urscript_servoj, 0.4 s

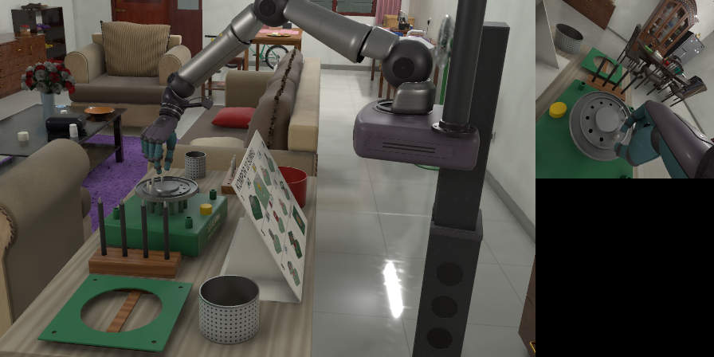R joints 3 71 -2 58 -130 -61 63, 659 84 167, -1 6 -100, 11 99 6, 10, tips 15 29 125, 15 65 126, 6 43 74, -10 41 65, -21 39 59. Torso joints 859. Base. Camera -37 1343 666, 29 -89 -35, -95 -31 3
servoj([0.0512, 1.2367, -0.0423, 1.0168, -2.2618, -1.0699, 1.1048])
rq_move(228)
set_thumb([0.015, 0.029, 0.125])
set_index([0.015, 0.065, 0.126])
set_middle([0.006, 0.043, 0.074])
set_ring([-0.010, 0.041, 0.065])
set_little([-0.021, 0.039, 0.059])
set_torso([0.859])
set_base([0.000, 0.000, 0.0000])

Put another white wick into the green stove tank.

servoj([0.1898, 1.2224, -0.0638, 1.0634, -2.2737, -1.0920, 1.0346])
